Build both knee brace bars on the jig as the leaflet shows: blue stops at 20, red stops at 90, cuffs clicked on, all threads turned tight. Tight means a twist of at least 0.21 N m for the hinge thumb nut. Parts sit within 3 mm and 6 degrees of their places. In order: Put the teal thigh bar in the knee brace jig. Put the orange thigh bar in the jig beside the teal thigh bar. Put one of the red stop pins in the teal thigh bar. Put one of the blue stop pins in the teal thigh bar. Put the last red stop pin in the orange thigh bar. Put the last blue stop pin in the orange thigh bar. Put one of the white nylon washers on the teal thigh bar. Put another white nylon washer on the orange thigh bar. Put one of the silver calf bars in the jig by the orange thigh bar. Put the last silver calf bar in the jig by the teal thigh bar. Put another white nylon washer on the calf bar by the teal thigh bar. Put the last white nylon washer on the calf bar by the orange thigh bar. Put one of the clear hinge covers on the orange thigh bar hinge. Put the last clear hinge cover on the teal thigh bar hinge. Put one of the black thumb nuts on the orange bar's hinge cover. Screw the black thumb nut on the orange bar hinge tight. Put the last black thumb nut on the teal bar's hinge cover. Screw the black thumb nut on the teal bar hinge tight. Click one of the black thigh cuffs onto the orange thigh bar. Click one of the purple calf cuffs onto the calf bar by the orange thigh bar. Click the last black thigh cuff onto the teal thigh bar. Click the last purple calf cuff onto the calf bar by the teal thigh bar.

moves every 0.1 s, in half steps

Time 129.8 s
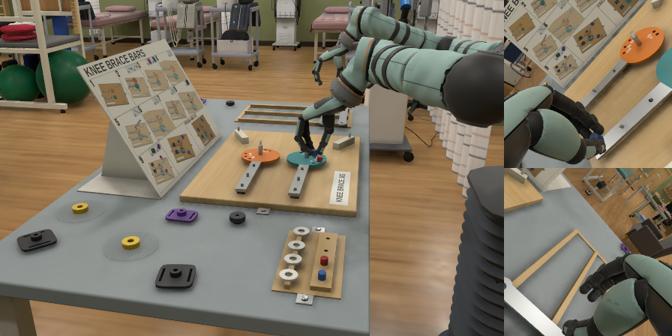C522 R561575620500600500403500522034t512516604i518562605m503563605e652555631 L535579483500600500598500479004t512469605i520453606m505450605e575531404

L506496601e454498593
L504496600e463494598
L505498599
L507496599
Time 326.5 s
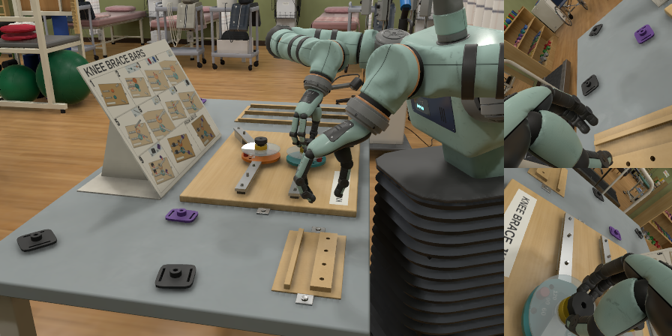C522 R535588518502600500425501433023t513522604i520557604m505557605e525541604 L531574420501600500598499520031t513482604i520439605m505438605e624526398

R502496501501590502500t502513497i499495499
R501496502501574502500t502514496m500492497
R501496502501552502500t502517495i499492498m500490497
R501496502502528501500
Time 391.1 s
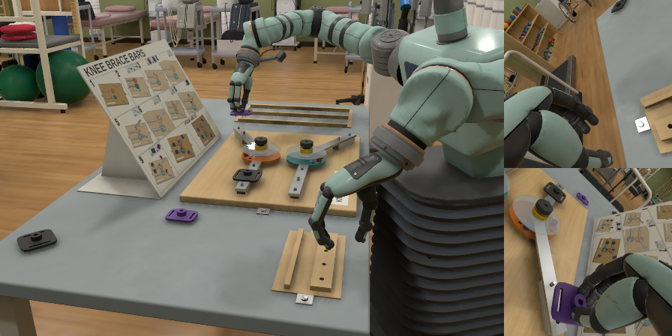C522 R497581566499600500449499414011t512532604i520558605m505553605e555534645 L533575388500600500598500520031t512482605i520439606m505439606e630526399

R510500453500464500500
R509500457500466500500
R507500467500474500500
R506498477498482499500
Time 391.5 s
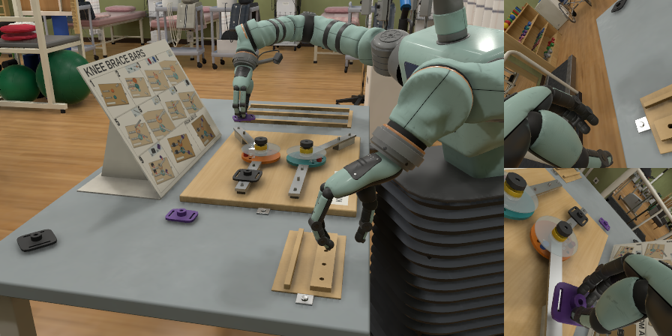C522 R499581557500600500470500404011t512532604i520558605m505553605e547537640 L533575388500600500598500520031t512482605i520439606m505439606e630526399

R505498489
R503498497500498500500
hold
hold
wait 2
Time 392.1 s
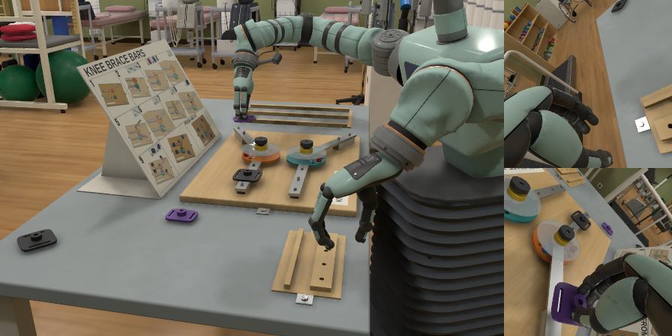C522 R499581556500600500473500404011t512532604i520558605m505553605e546538639 L533575388500600500598500520031t512482605i520439606m505439606e630526399

R501498504
hold
hold
hold
R501514504500492500500
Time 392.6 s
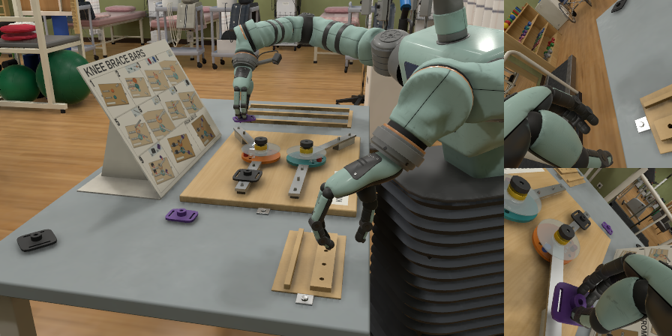C522 R499581556500600500473500404011t512532604i520558605m505553605e546538639 L533575388500600500598500520031t512482605i520439606m505439606e630526399

R500532506500486500500
R498532506500488500500
R499524504500492500500
R502518501e493504494
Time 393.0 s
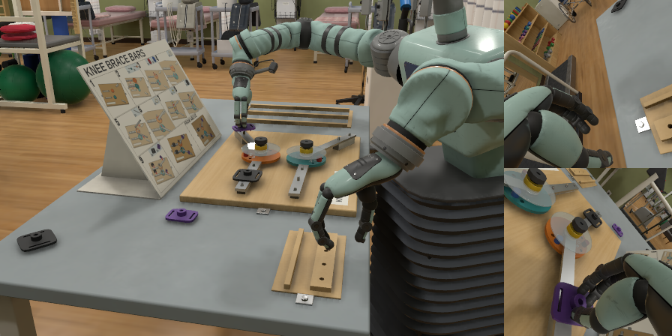C522 R498588557500600500481500402011t512532604i520558605m505553605e545542639 L533575388500600500598500520031t512482605i520439606m505439606e630526399

R504516501
R504516501502500501500
R502516501
R502516501
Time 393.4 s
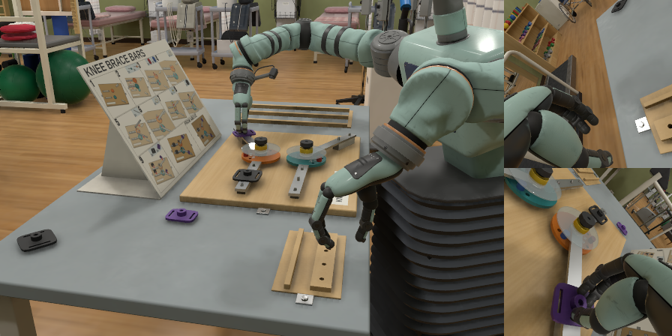C522 R498592557500600500482500402012t512531604i520558605m505553605e545542638 L533575388500600500598500520031t512482605i520439606m505439606e630526399

R501522502t499506498
R501524502t502508498i500499500m500496499
R499520502m500495499
R499510502
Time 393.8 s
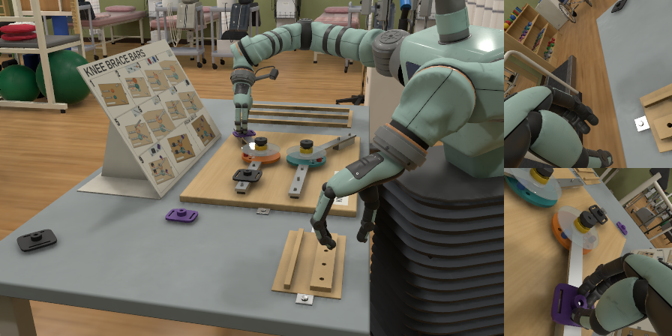C522 R498592557499600500481500402012t512531604i520557605m505552605e544543638 L534575388500600500598500520031t512482605i520439606m505439606e629526399

R501502502
R501500502i500499500
hold
hold
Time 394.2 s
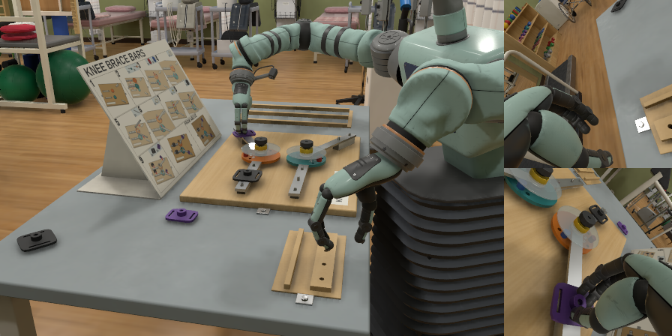C522 R498592557500600501482501402011t513531604i520557605m505552605e545542638 L533575388500600500598500520031t512482605i520439606m505439606e630526399

hold
R502498501
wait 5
Rt500508497
hold
hold
Rt500504499m500498499
Rt500500501i500501500m500501500
Rt500499500
Rt500498500i500502500m500502500
Rt500498500i500503500m500502500
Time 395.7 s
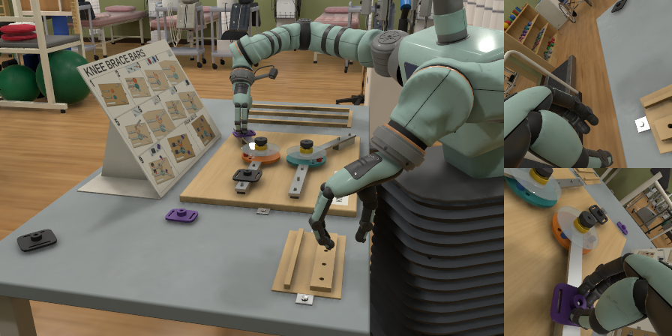C522 R498592557500600501482501402014t513529605i520558605m505554605e545542638 L533575388500600500598500520031t512482605i520439606m505439606e630526399

Rt500496500i500504500m500504500
Rt500490500i500504500m500506500
Rt500488500m500506500
Rt500488500i500500501
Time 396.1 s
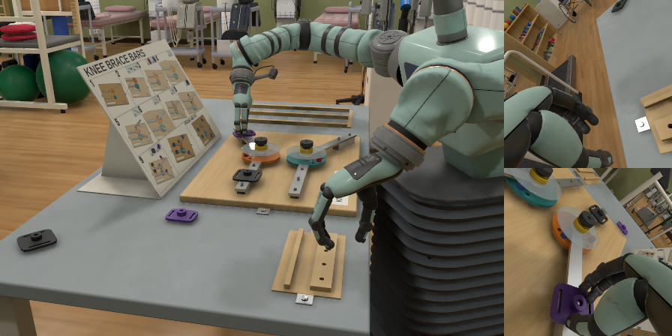C522 R498592557500600501482501402028t513521605i520563605m505559605e545542638 L533575388500600500598500520031t512482605i520439606m505439606e630526399

R501496502t500492499i500498500
R501484502t500499500i500496500
R501464502t500503500m500499500
R503448505500502500500m500498500
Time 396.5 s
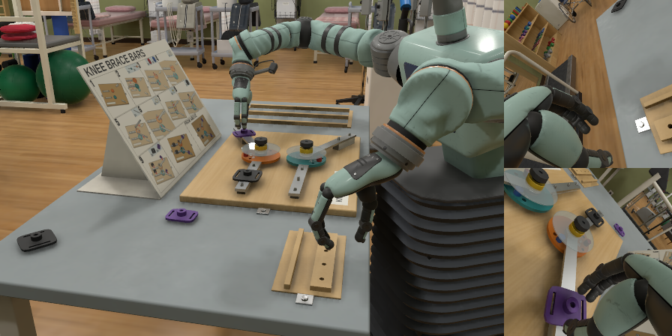C522 R498587558500600501481501402029t513518604i520559605m505560605e545541638 L533575388500600500598500520031t512482605i520439606m505439606e630526399

R506444510500508500500t500500501i500502500m500501500
R511456520498514499500t500493500i500508500m500507500
R515474529498522499500t500489500i500511500m500511500
R515486537500528500500i500509500
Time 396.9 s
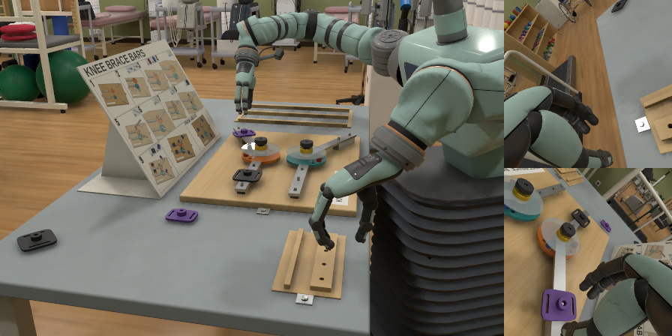C522 R500579562500600500468500405043t513512605i520567605m505567605e550536642 L533575388500600500598500520031t512482605i520439606m505439606e630526399

R518492542500532500500
R521494545500534500500
R521492545501534498500
R519492544501534498500
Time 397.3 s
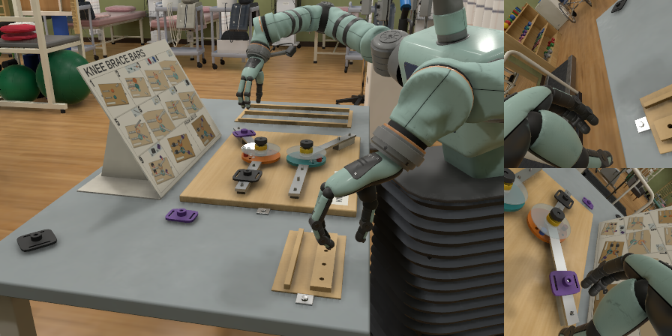C522 R504578572500600500444500417050t513508604i520570605m505570605e561531649 L533575388500600500598500520031t512482605i520439606m505439606e630526399

R519494544500534500500
R519494544500534500500
R519492544500534500500
R521492545500534500500
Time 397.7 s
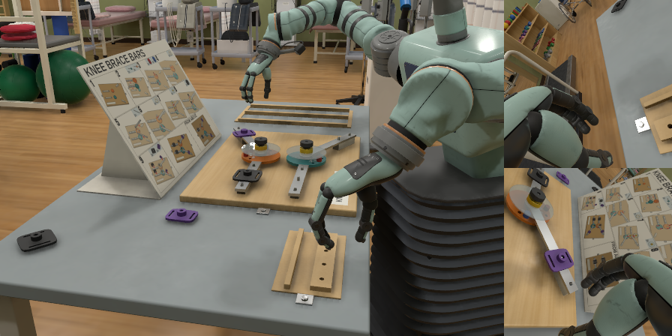C522 R508577582500600500424500435050t513508604i520570605m505570605e573526653 L533575388500600500598500520031t512482605i520439606m505439606e630526399

R521494545500534500500
R519494544501534498500
R518492542501532498500
R515494535500528500500
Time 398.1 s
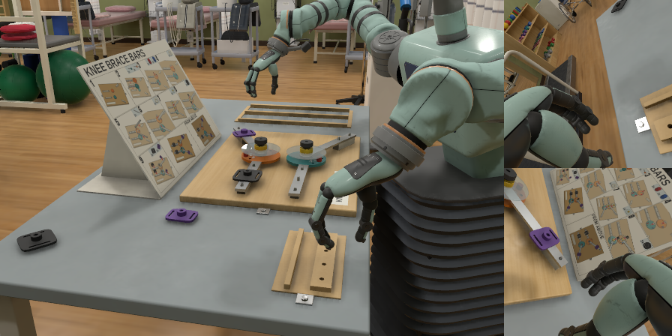C522 R512576591500600499410500456050t513508604i520570605m505570605e584522655 L533575388500600500598500520031t512482605i520439606m505439606e630526399

R512496526500520500500
R506496516502512501500
hold
hold
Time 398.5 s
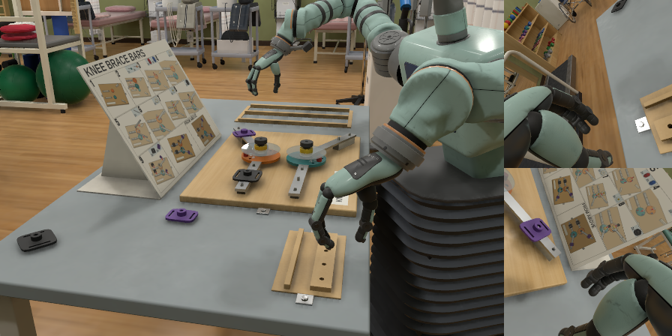C522 R513576594500600500407500463050t513508604i520570605m505570605e587521655 L533575388500600500598500520031t512482605i520439606m505439606e630526399

hold
R504496501 B500502497
B499506489
B498511479
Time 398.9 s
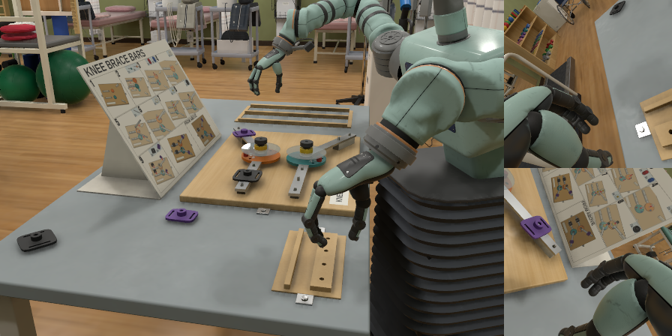C522 R515576596500600500406500465050t513508604i520570605m505570605e590521654 L530575390500600499598500518031t512482605i520439606m505439606e628526398

B497517468
R503496497500500500500 B497522458
B497527449
B496531441
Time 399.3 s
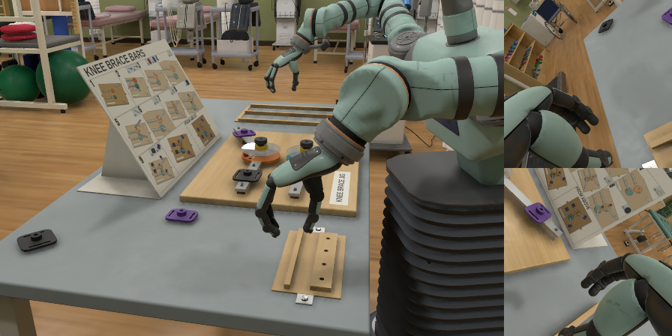C522 R529576602500600500402500479050t513508604i520570605m505570605e608521651 L514575396500600500600500504031t512482605i520439606m505439606e614526391

B495534435
B496537430
B496539426
B495540424
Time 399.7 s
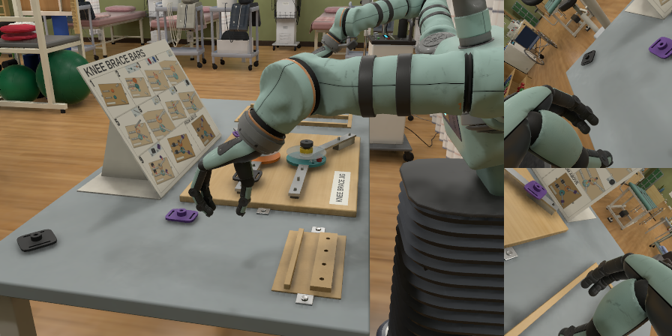C522 R551576609500600500400500501050t513508604i520570605m505570605e638521639 L492575411500600500598500482031t512482605i520439606m505439606e588526385

R500498500 B495541423
B496540424
B496539427
B496537430
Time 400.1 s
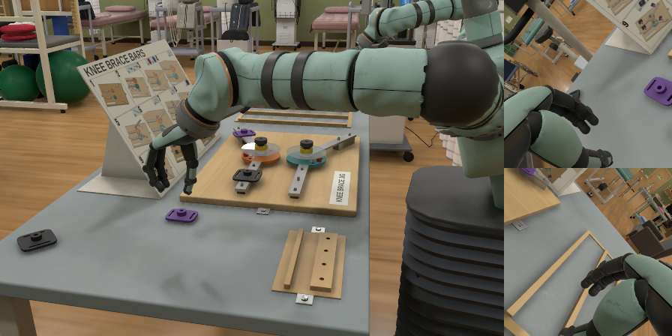C522 R572576610500600500402500521050t513508604i520570605m505570605e668521619 L474575429500600500592500462031t512482605i520439606m505439606e559526384

B496533436
B496530443
L504494501500500500500 B496526451
B497521460
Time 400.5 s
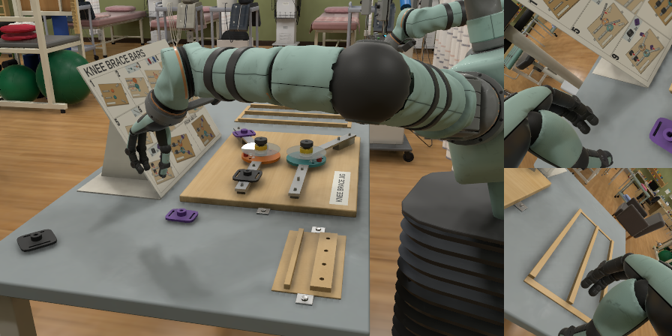C522 R591576608500600500408500539050t513508604i520570605m505570605e687521600 L461575447500600500584500446031t512482605i520439606m505439606e538526387

B498516470
B498510481
L503496503 B499504491
hold
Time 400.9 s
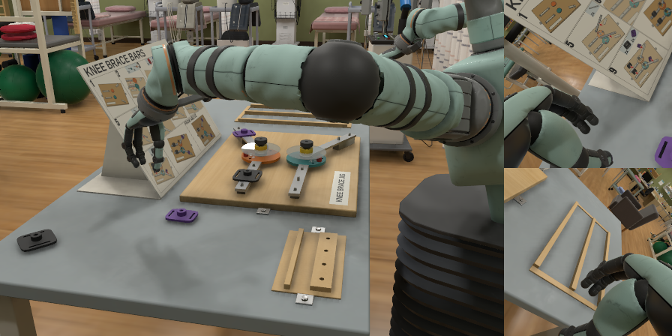C522 R598576607500600500411500545050t513508604i520570605m505570605e693521592 L458575455500600500580500441031t512482605i520439606m505439606e530526390

hold
hold
hold
L484498491500492500500
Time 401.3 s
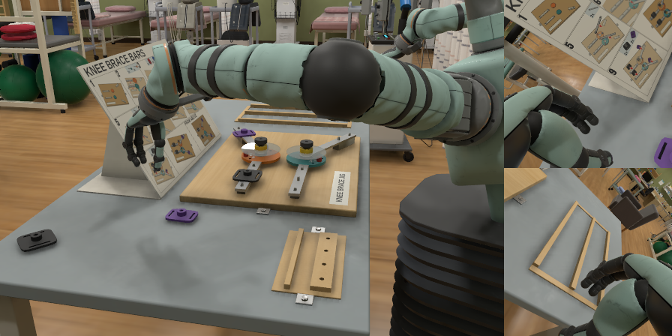C522 R598576607500600500411500545050t513508604i520570605m505570605e693521592 L457575455500600500581500441031t512482605i520439606m505439606e530526390

L465500484500482500500
L450502478499474502500
L436502475501468502500
L429502473501466502500
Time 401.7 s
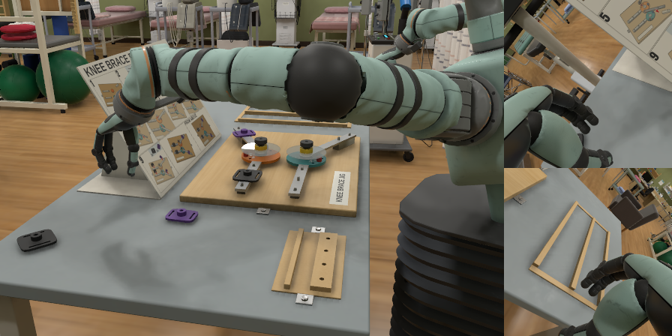C522 R598576607500600500411500545050t513508604i520570605m505570605e693521592 L445576450500600501591500460031t512482605i520439606m505439606e526527394

L427502470499466504500
L428502468499464504500
L429502471501464504500
L429502471501464504500
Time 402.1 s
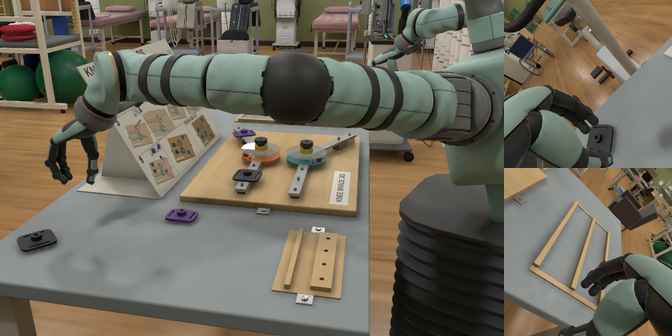C522 R598576607500600500411500545050t513508604i520570605m505570605e693521592 L428577443499600501599501485031t512482605i520439606m505439606e518530402

L429502471499464504500
L434506474499466504500
L442514478499472504500
L457536482499480504500
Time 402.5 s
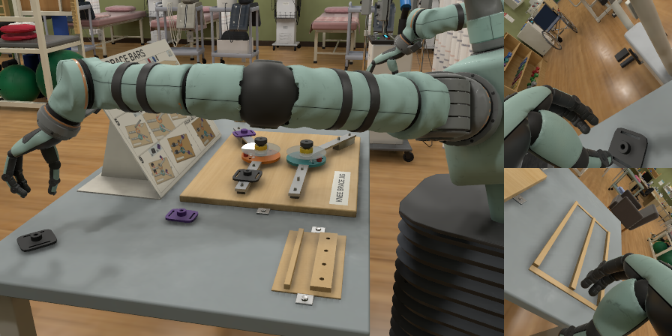C522 R598576607500600500411500545050t513508604i520570605m505570605e693521592 L415580438498600500600502507031t512482605i520439606m505439606e510535414

L474556489499486504500
L488554493499492502500e486524527
L497542497
L502520501
